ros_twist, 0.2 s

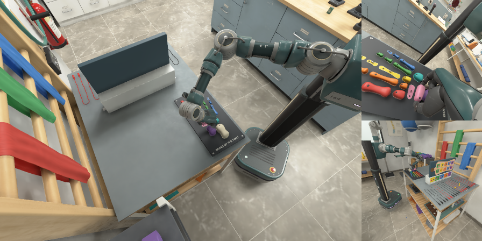R 322 -464 867, -1 -2 -100, -76 65 -1, 27, tips 15 17 124, 15 74 126, 6 45 63, -10 43 56, -22 42 50. Base. Camera 768 -345 1692, -41 -25 -88, -49 87 -2

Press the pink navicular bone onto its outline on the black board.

twist: {linear: {x: -0.058, y: 0.003, z: -0.015}, angular: {x: 0.02, y: -0.02, z: 0.64}}
gripper: {position: 0.012}
thumb: {thumb_x: 0.000, thumb_y: 0.000, thumb_z: 0.000}
index: {index_x: 0.000, index_y: 0.000, index_z: 0.000}
middle: {middle_x: 0.000, middle_y: 0.000, middle_z: 0.000}
ring: {ring_x: 0.000, ring_y: 0.000, ring_z: 0.000}
little: {little_x: 0.000, little_y: 0.000, little_z: 0.000}
cmd_vel: {linear: {x: 0.000, y: 0.000}, angular: {z: 0.00}}
